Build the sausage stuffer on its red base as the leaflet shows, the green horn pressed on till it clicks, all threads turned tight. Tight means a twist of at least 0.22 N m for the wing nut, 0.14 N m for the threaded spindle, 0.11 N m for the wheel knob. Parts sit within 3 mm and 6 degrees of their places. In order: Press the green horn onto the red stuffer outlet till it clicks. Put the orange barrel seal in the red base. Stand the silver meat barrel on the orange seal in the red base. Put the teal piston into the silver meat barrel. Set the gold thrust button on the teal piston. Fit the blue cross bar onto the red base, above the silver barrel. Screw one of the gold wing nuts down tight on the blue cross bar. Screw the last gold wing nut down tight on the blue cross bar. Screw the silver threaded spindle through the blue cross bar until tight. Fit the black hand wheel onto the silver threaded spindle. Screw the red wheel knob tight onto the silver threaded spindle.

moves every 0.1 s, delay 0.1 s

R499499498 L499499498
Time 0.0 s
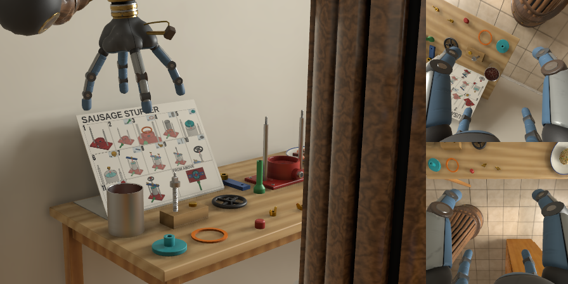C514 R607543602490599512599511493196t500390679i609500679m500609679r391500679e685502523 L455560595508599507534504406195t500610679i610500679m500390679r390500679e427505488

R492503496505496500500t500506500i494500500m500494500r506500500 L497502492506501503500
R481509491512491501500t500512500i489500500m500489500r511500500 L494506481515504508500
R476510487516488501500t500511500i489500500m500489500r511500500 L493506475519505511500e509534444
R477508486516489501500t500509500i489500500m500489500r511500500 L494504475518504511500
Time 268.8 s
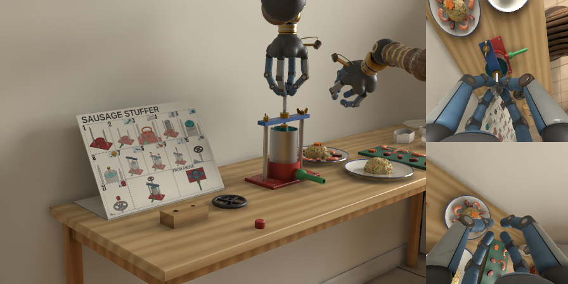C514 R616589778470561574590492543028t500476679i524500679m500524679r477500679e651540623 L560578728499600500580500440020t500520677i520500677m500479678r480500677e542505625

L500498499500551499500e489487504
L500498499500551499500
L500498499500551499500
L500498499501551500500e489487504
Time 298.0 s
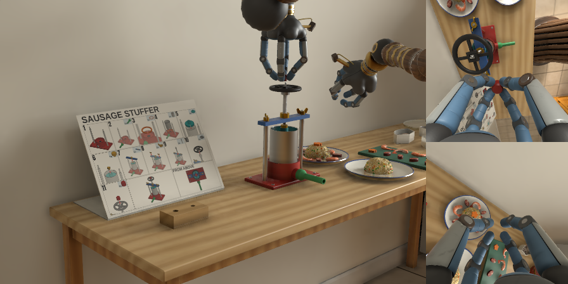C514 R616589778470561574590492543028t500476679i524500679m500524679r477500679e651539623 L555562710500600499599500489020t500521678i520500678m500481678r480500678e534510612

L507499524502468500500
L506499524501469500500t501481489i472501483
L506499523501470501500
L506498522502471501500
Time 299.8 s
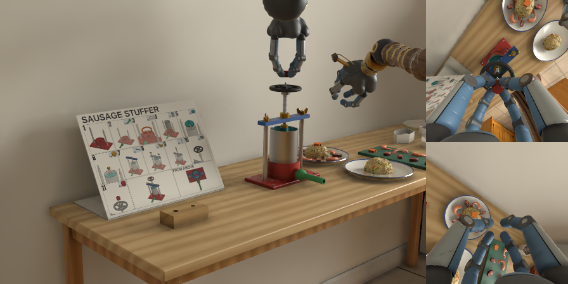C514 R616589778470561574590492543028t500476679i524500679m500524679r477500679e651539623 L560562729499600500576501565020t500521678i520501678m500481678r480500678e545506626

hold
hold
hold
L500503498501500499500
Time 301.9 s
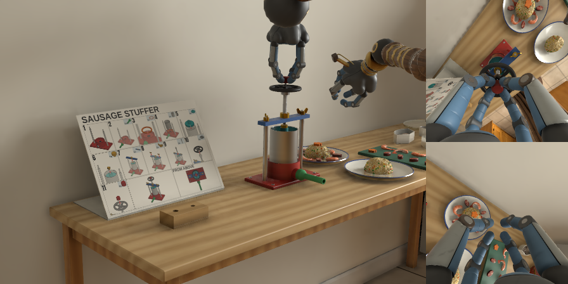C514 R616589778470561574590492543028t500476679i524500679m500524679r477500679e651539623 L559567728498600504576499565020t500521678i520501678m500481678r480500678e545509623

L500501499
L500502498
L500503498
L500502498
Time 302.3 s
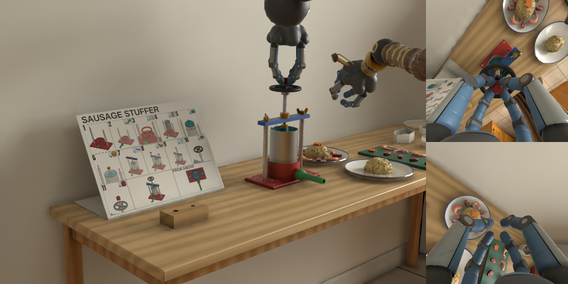C514 R616589778470561574590492543028t500476679i524500679m500524679r477500679e651539623 L559568728498600504576499565020t500521678i520501678m500481678r480500678e546509623

hold
hold
L500500498500521500500e492493501
L500500499500543500500
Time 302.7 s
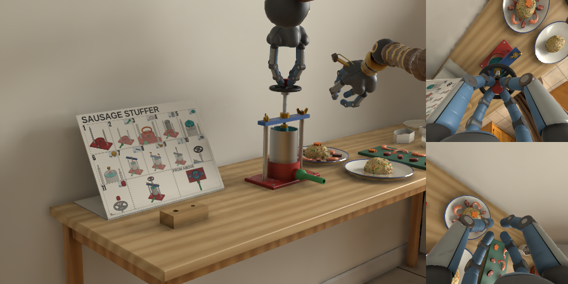C514 R616589778470561574590492543028t500476679i524500679m500524679r477500679e651539623 L559569728499600504579499561020t500520677i520501678m500481678r480500678e544508622

L500500499500551500500
L499499499500551500500e484487504
L500499499500550500500
L500500499500549500500
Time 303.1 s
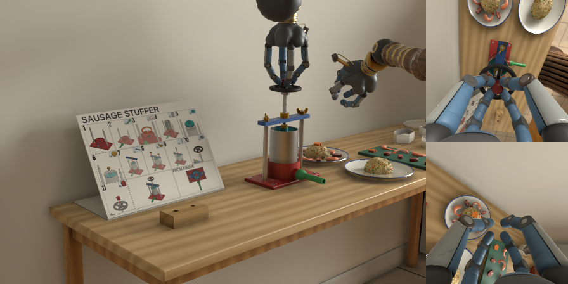C514 R616589778470561574590492543028t500476679i524500679m500524679r477500679e651540623 L559569728501600504599499490020t500521677i519501678m500481678r480500678e538503623

L500499499500549500500e489484506
L500499499500549500500
L500499500500549500500e487479509
L500499499500548500500
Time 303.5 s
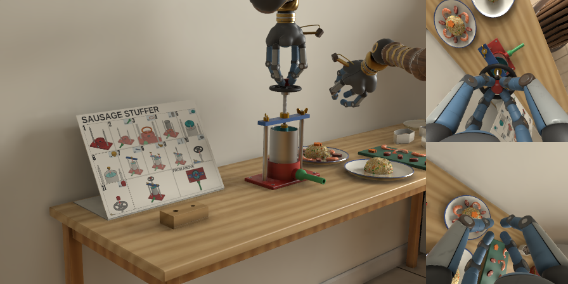C514 R616589778470561574590492543028t500476679i524500679m500524679r477500679e651539623 L559569729503600502566499425020t500520677i519501678m500481678r480500678e533496626

L500499499500548500500e492482509
L500499500500549500500
L500499500500549500500
L501499499500548500500t501480488i472503482m498524486e497486508
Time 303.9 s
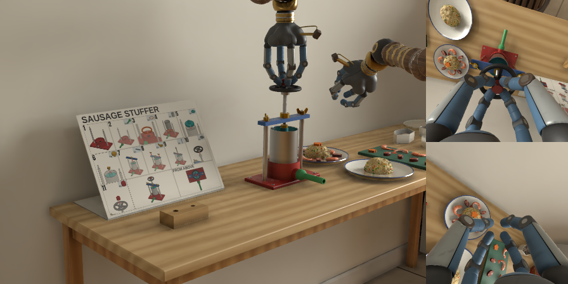C514 R616589778470561574590492543028t500476679i524500679m500524679r477500679e651539623 L560569729504600499497499400020t500521677i519501678m500481678r480501678e530490629

L501499499501548500500
L501499499501549500500
L501499499501549501500e498488508
L501499499500549501500
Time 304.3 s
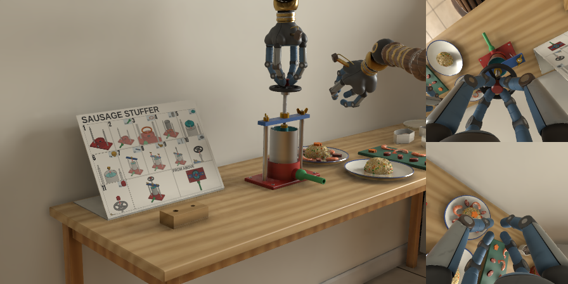C514 R616589778470561574590492543028t500476679i524500679m500524679r477500679e651539623 L560569729502600497431499428020t500521677i519501678m500481678r480501678e528484632

L501499499500549500500
L501499499500549500500e497488505
L501499499501550500500
L501499499501551500500
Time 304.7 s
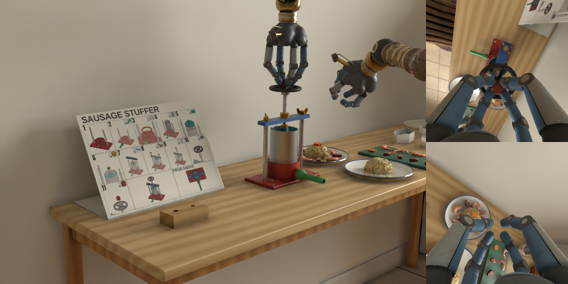C514 R616589778470561574590492543028t500476679i524500679m500524679r477500679e651540623 L560569728499600496400499495020t500521677i520501678m500481678r480501678e527479634

L501499498501551500500e496489503
L501499498500550500500
L501499499500550500500
L501499499500549500500e496491501
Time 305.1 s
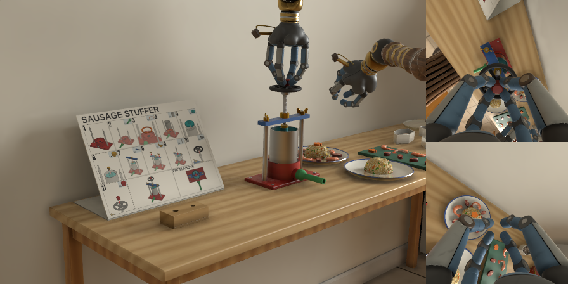C514 R616589778470561574590492543028t500476679i524500679m500524679r477500679e651539623 L560569728497600498425499566020t500521677i520501678m500481678r480500678e525475634

L501499498501549500500e494488502
L501499498501547500500e493476507
L501499498500532500500e496476508
L501499499
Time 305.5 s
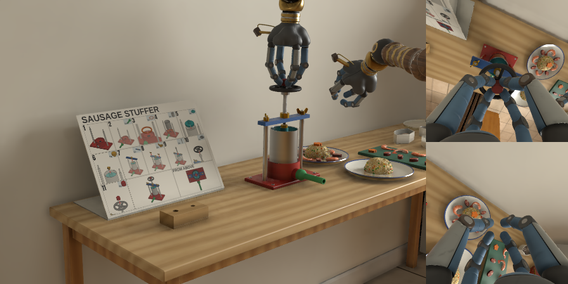C514 R616589778470561574590492543028t500476679i524500679m500524679r477500679e651539623 L560569728496600501486498599020t500521677i519501678m500481678r480500678e522466636

L501499499500502499500
hold
hold
Lt501483490i476502485m498521488r522502487
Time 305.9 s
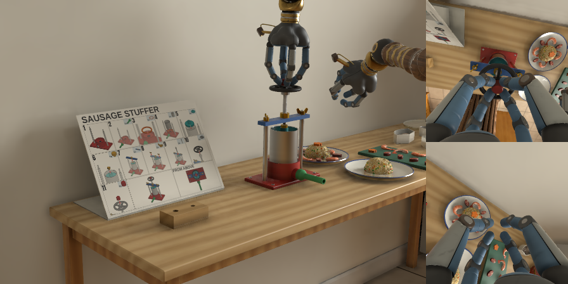C514 R616589778470561574590492543028t500476679i524500679m500524679r477500679e651539623 L560569728496600501491499600020t500521677i520501678m500481678r480500678e522466636

Lt500493496i489501494m499509495r510501495
Lt500501500i501500500m500499500r499500500
Lt500501500
Lt500502500i501500500m500499500r498500500
Lt500502500i501500500m499498500r498500500
Lt500502500i502500500r497500500
Li502500499m499498499r498500500
Lt500499500
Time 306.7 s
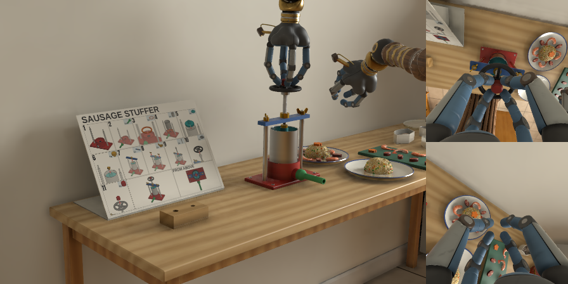C514 R616589778470561574590492543028t500476679i524500679m500524679r477500679e651539623 L560569728497600501491499600027t500525678i524501679m500477679r476500678e522466636

Lm500499500
L500499498500499500500i500501500
L499497499500482498500t500501500i501500500m500497500r498500500
L499496499500461496500t500502500m500497500
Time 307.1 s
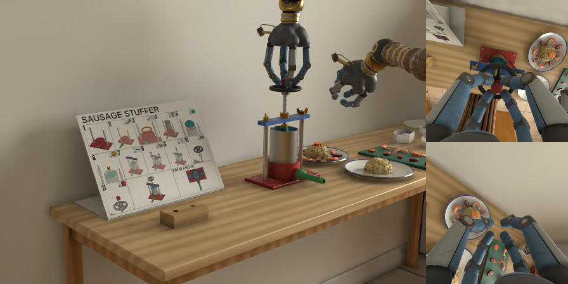C514 R616589778470561574590492543028t500476679i524500679m500524679r477500679e651539623 L560569728498600501480499598028t500524678i525501678m500476678r475500678e522467636

L499496499500453497500i502499500e503522492
L500499498500452499500t500502501i502499501e505525491
L500500498500452500500
L500499498500452500500
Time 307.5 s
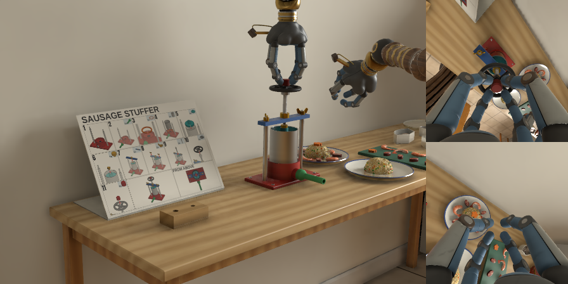C514 R616589778470561574590492543028t500476679i524500679m500524679r477500679e651539623 L560568728501600500420500559033t500526679i527500679m500473678r474500679e523476633

L500499499500451500500
L500500498500451500500e505511498
L501499498500451500500
L500499498500451500500
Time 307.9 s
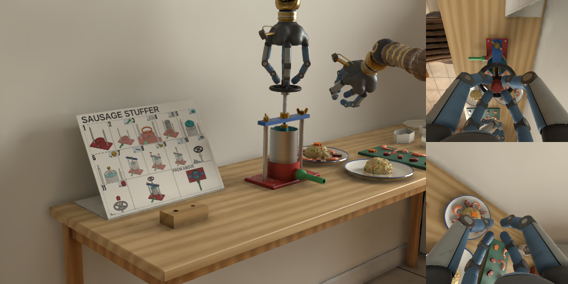C514 R616589778470561574590492543028t500476679i524500679m500524679r477500679e651539623 L560568728501600500401501489033t500527679i527500679m500473678r474500679e525481631

L500499499500451500500e506509499
L501499498500451500500
L501499499500451500500
L501500498500451500500e507511499
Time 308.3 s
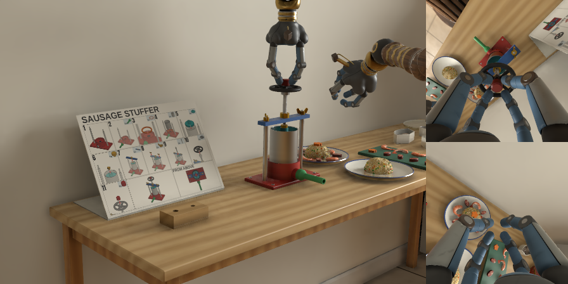C514 R616589778470561574590492543028t500476679i524500679m500524679r477500679e651539623 L560568729500600500435501424033t500527679i527500679m500473678r474500679e527486629

L500499498500451500500
L500499498500451500500
L500499498500451500500e508510499
L500500498500451500500
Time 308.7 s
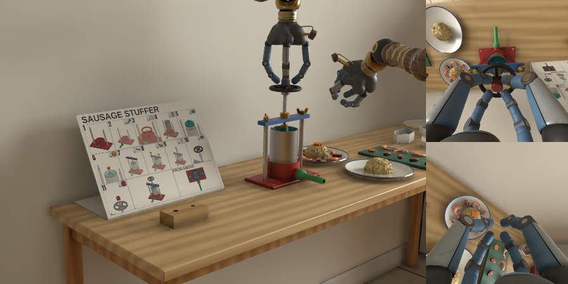C514 R616589778470561574590492543028t500476679i524500679m500524679r477500679e651539623 L560568728500600500505500400033t500527679i527500679m500473678r474500679e530491628

L500499499500451500500
L501500498500451500500e509511499
L501499498500451500500
L500499498500450500500
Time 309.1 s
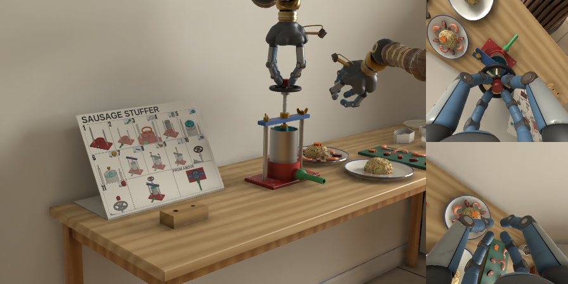C514 R616589778470561574590492543028t500476679i524500679m500524679r477500679e651540623 L560568728501600500572500430033t500527679i527500679m500473678r474500679e534496627

L500499498500451500500e511510499
L501499498501467500500
L500499499501487501500
hold
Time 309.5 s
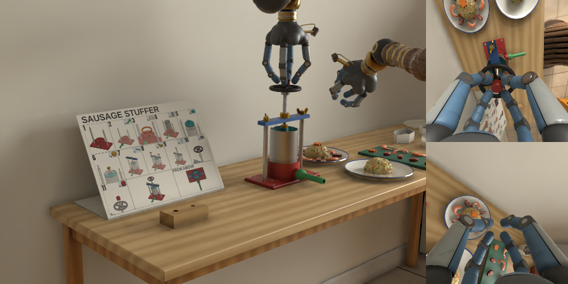C514 R616589778470561574590492543028t500476679i524500679m500524679r477500679e651539623 L560568728500600501596500473033t500527679i527500679m500473678r474500679e537500626

hold
Lt500498500i498500500m500501500r501500500
Lt500495500i495500500m500504500r504500500
Lt500495500i495500500
Lt500495500i495500500m500504500r505500500
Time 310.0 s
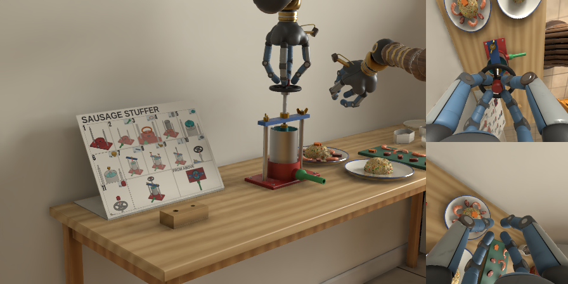C514 R616589778470561574590492543028t500476679i524500679m500524679r477500679e651539623 L560568729500600501596500473029t500523679i524500679m500475679r476500679e537500626

Lt500495500i494500500m500504500r505500500
Lt500500499m500504500r500499500
Lt500497498i496500498m500503499r504500498
Lt500487493i483500490m500516491r518500490
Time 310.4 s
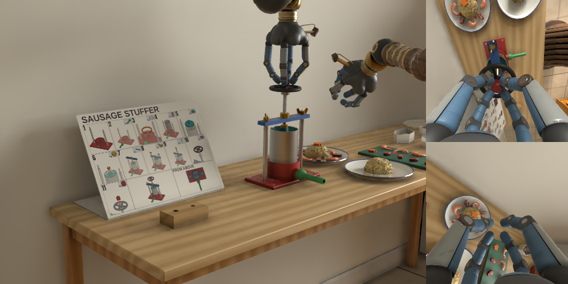C514 R616589778470561574590492543028t500476679i524500679m500524679r477500679e651539623 L560568729500600501596500473024t500522679i520500680m500478679r477500679e537500626

Lt500480490i475500484m500525485r527500484
hold
L500498498500501500500
L500498498500517500500t500483490r525501485
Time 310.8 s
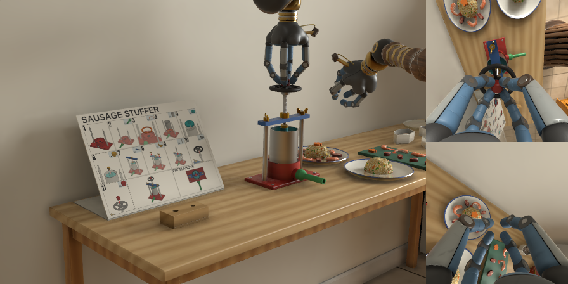C514 R616589778470561574590492543028t500476679i524500679m500524679r477500679e651539623 L560568729500600500596500472020t500519679i519500679m500479678r479500678e537500626

L500499498500538500500
L500498498500549500500t500481488i473501482m500527483r528501482e489485504
L500498499500551500500t500479487i470501480m500530480r531501480
L499499499500550500500t500476485i467501477m500533477r534501477
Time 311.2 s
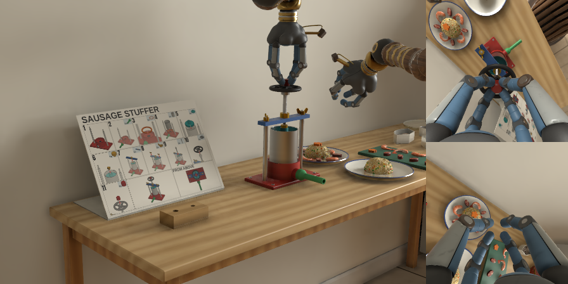C514 R616589778470561574590492543028t500476679i524500679m500524679r477500679e651539623 L560568728500600500558500419020t500519678i519500678m500480678r479500678e533495627

L499498499501549500500e490486504
L500498499501549500500
L500498499500549500500
L500498499500549500500e493486506
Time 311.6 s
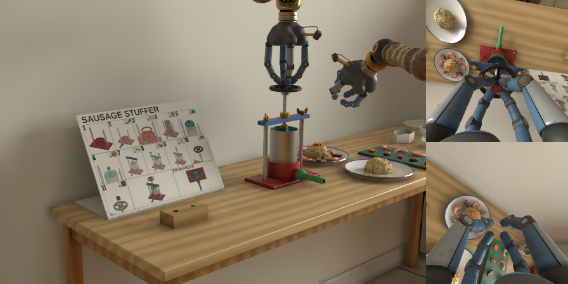C514 R616589778470561574590492543028t500476679i524500679m500524679r477500679e651539623 L560568728500600500487500401019t500519678i519500678m500480678r479500678e530490628

L500498499500548500500
L500498500501548500500
L500498500501549500500e494486505
L500498499501549500500
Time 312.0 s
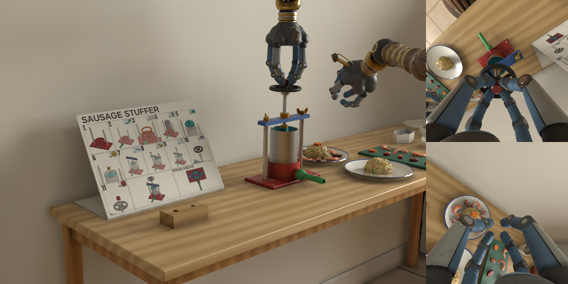C514 R616589778470561574590492543028t500476679i524500679m500524679r477500679e651539623 L560568728500600500423500436019t500519678i519500678m500480678r480500678e526484630

L500498500500548500500
L500498500500548500500e497488505
L501498499501549500500
L501498499501549500500
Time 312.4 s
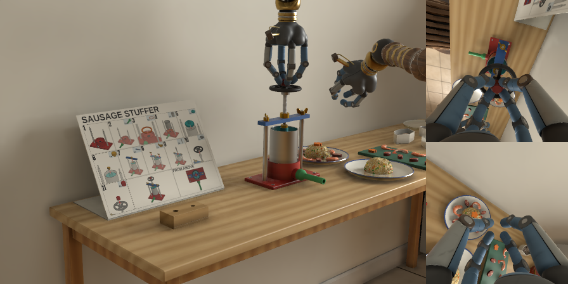C514 R616589778470561574590492543028t500476679i524500679m500524679r477500679e651539623 L559568728500600500400500504019t500519678i519500678m500480678r480500678e524480631

L501498499500548500500e498488505
L501498499500548500500
L501498499501549500500
L501498499501549500500e498490504
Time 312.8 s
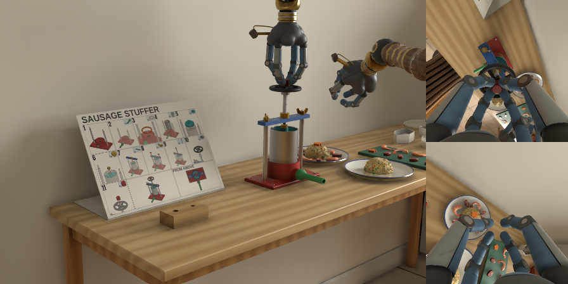C514 R616589778470561574590492543028t500476679i524500679m500524679r477500679e651539623 L559568728500600500429500571019t500519678i519500678m500480678r480500678e523475633

L501498499500549500500e498486506
L501498499500548500500e498482508
L502498499500548500500e498470512
L501498499500547500500e499464513
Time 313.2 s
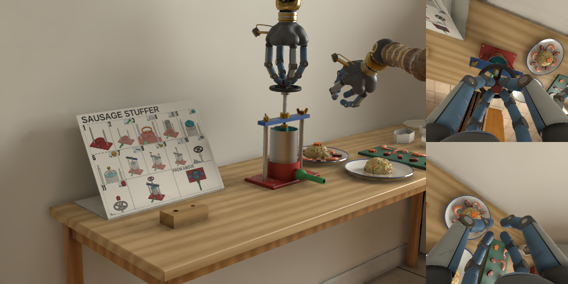C514 R616589778470561574590492543028t500476679i524500679m500524679r477500679e651539623 L559568729500600500496500600019t500519678i519500678m500480678r480500678e522466636

L501498498500532500500e501475510
L501498498500513499500
hold
hold
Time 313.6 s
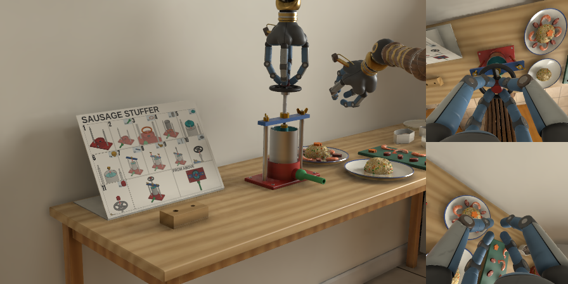C514 R616589778470561574590492543028t500476679i524500679m500524679r477500679e651539623 L559568729500600500525500597019t500519678i519500678m500480678r480500678e522459639

Lt500479487i470501480m499530480r531502480
Lt500490495i485501492m499514492r515501492
Lt500501500i500499500m500500501r500499500
Li501500500m500499500r499500500
Lt500502500i501500500m500499500r499500500
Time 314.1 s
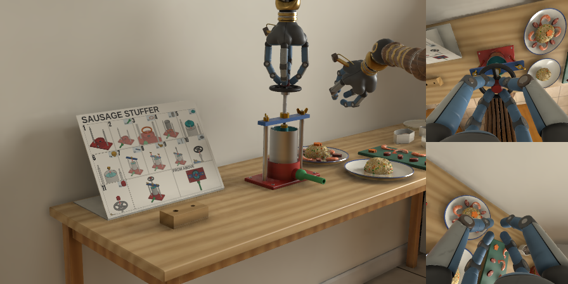C514 R616589778470561574590492543028t500476679i524500679m500524679r477500679e651539623 L560568729500600500525500597024t500521679i522500679m500477679r478499679e522459639

Lt500502499i501500499m500499499r498500499
Lt500503499i503500499m500497499r496500499
Lt500504500i505500499m499495500r496500500
Li505500500r497501501
Lt500502501i503500501m500498501
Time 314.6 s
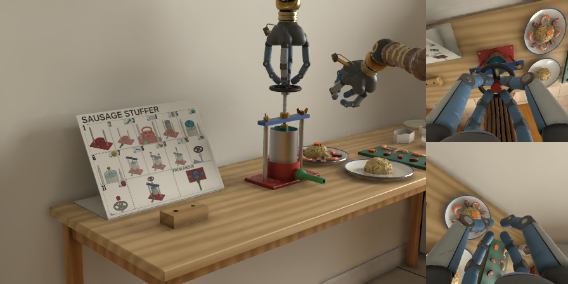C514 R616589778470561574590492543028t500476679i524500679m500524679r477500679e651539623 L560568729501600500525500597031t500525678i525500678m500474678r474499678e522460639

L499499498500499500500t500501500
L500499498500486500500t500501500
L500499498500467500500
L500499499500455500500e501520493
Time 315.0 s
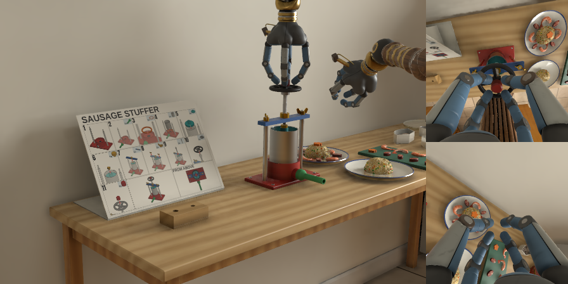C514 R616589778470561574590492543028t500476679i524500679m500524679r477500679e651539623 L560568728501600500509500600034t500526679i527500679m500473679r473500679e521461638

L501499499500450500500e504540486
L501500498500449500500e508545486
L500500497500450501500
L500500498500451501500
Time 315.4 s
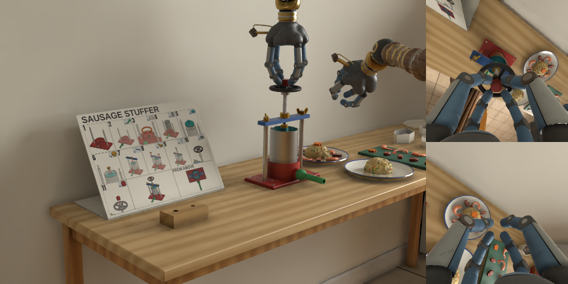C514 R616589778470561574590492543028t500476679i524500679m500524679r477500679e651539623 L560568729501600500438500579034t500527679i527500679m500473679r473500679e523476633

L500499499500452500500
L500499498500452500500e504510498
L500499498500451500500
L501500498500451500500
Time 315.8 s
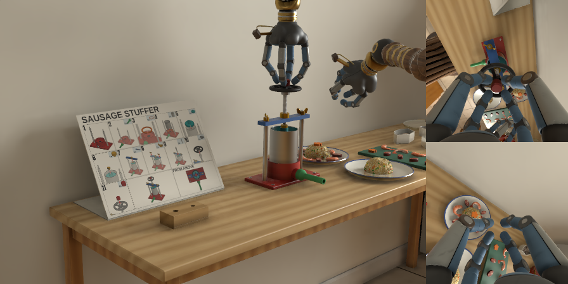C514 R616589778470561574590492543028t500476679i524500679m500524679r477500679e651540623 L559568728500600500401500516034t500527679i527500679m500473679r473500679e525481631

L501499499500451500500e507510499
L501499498500451500500
L500499499500451500500
L500500498500452500500e506510499
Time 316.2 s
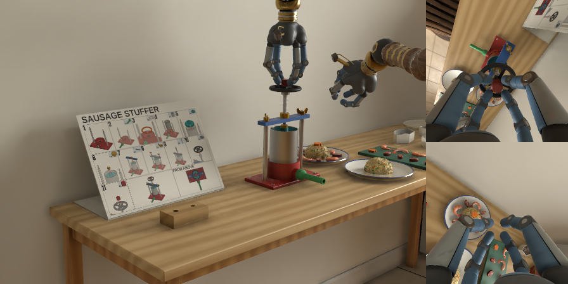C514 R616589778470561574590492543028t500476679i524500679m500524679r477500679e651539623 L560568729500600500417501444034t500527679i527500679m500473679r473500679e527486629

L500499498500452500500
L500499498500451500500
L501499498500451500500e509511498
L501499498500451500500
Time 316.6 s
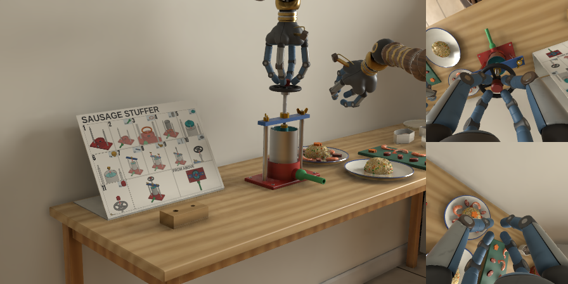C514 R616589778470561574590492543028t500476679i524500679m500524679r477500679e651539623 L559568728500600500477500403034t500527679i527500679m500473679r473500679e530491628

L500499499500451500500
L501500498500452500500e509510499
L500499498500451500500
L500499498500449500500
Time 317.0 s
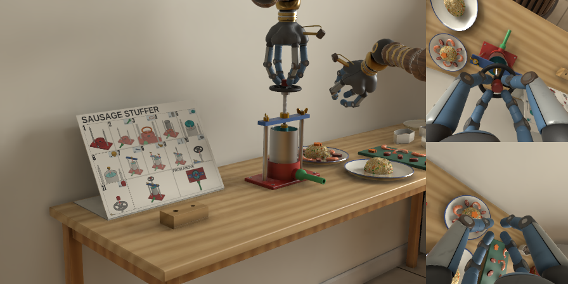C514 R616589778470561574590492543028t500476679i524500679m500524679r477500679e651539623 L560568728500600500549500413034t500527679i527500679m500473679r473500679e534496627

L500499499500449500500e511511499
L501500499500450501500
L500499498500464501500
L500500498501485500500
